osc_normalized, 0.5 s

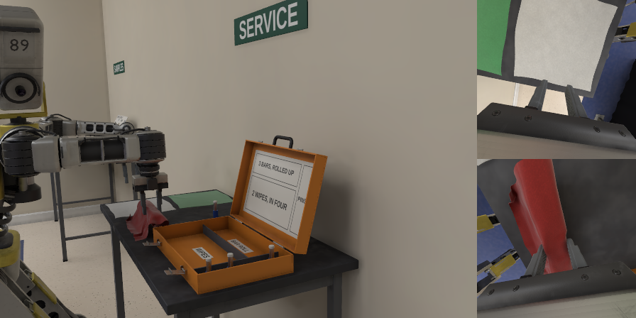R 414 36 58, 1 0 -100, 100 -5 1, 39. L 432 415 93, 0 -20 -98, -100 0 0, 36. Base. Camera 64 -1391 450, 42 89 -16, 90 -43 -3

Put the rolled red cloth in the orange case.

[-0.019, -0.018, 0.342, 0.000, 0.000, 0.000, 0.46, 0.000, 0.000, 0.000, 0.000, 0.000, 0.000, 0.35, 0.000, 0.000, 0.000]
